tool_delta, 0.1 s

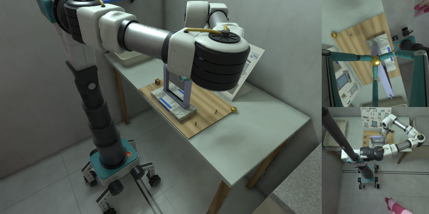R 118 494 684, 0 100 0, -96 0 28, 20, tips 0 -15 167, 15 8 167, -15 8 167. Base. Camera 1530, -1 69 73, 100 2 0

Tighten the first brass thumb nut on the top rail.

R501500499500500575485t500506498i491498496m509496496 B500500500
